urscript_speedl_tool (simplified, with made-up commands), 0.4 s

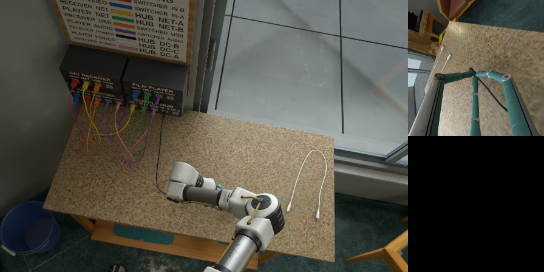R 230 1373 375, 72 67 -17, -65 74 16, 6, tips 0 -13 200, 8 2 199, -7 2 199. Base. Camera 1419, 8 89 44, 100 -8 0

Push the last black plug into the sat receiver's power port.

speedl(in_tool([-0.001, -0.013, -0.017, 0.00, 0.00, 0.00]), a=5)
rq_move(252)
set_thumb([0.000, 0.000, 0.000])
set_index([0.000, 0.000, 0.000])
set_middle([0.000, 0.000, 0.000])
set_base([0.000, 0.000, 0.000])
